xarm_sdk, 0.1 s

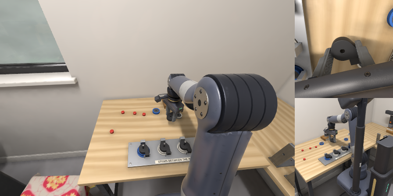R 481 -25 85, 0 0 -100, 93 38 0, 46. Base. Camera 27 146 584, 78 -7 -62, -9 -100 0
arm.set_servo_cartesian([481.0, -25.3, 84.6, -179.9, 0.0, 112.2])
arm.set_gripper_position(352)
base.move(0.0, 0.0, 0.0)

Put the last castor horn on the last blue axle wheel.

arm.set_servo_cartesian([460.7, -44.2, 91.2, -179.9, 0.0, 96.2])
arm.set_gripper_position(279)
